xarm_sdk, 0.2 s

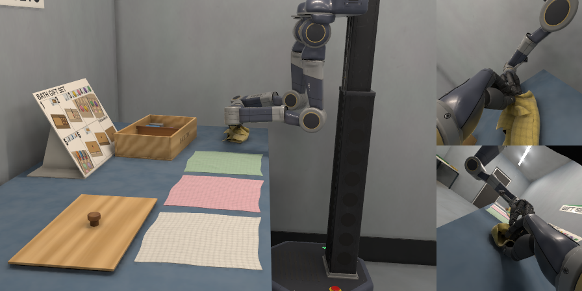R 348 -121 28, -1 67 -75, -1 75 67, 20, tips 15 30 124, 21 64 125, 4 64 125, -12 65 121, -27 67 109. L 346 -75 65, 1 -67 -74, -1 74 -67, 0, tips 14 -39 125, 21 -51 126, 3 -49 124, -12 -47 122, -28 -49 109. Base. Camera 247 1848 475, 9 -96 -26, -99 -10 2
right.set_servo_cartesian([348.1, -121.1, 28.2, 138.2, 0.0, -179.5])
right.set_gripper_position(174)
right.move_thumb(15.1, 29.6, 124.3)
right.move_index(20.8, 64.4, 125.4)
right.move_middle(3.9, 64.1, 125.4)
right.move_ring(-12.3, 65.0, 121.5)
right.move_little(-27.3, 66.9, 109.1)
left.set_servo_cartesian([346.2, -75.3, 64.6, -138.1, 0.0, -179.5])
left.set_gripper_position(0)
left.move_thumb(14.5, -39.2, 125.2)
left.move_index(21.3, -51.1, 125.9)
left.move_middle(3.4, -49.4, 123.9)
left.move_ring(-12.2, -46.9, 121.7)
left.move_little(-27.7, -48.9, 109.4)
base.move(0.0, 0.0, 0.0)

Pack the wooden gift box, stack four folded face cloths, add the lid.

right.set_servo_cartesian([348.1, -122.6, 29.8, 138.2, 0.0, -179.5])
right.set_gripper_position(216)
right.move_thumb(15.2, 25.6, 124.3)
right.move_index(20.8, 68.4, 125.4)
right.move_middle(3.9, 68.1, 125.5)
right.move_ring(-12.3, 69.0, 121.5)
right.move_little(-27.2, 70.9, 109.1)
left.set_servo_cartesian([346.1, -75.1, 64.5, -138.1, 0.0, -179.5])
left.move_thumb(19.8, -77.5, 104.7)
left.move_index(18.0, -27.8, 114.5)
left.move_middle(5.2, -43.3, 119.9)
left.move_little(-27.7, -48.4, 109.4)
base.move(0.2, 0.2, 0.0)
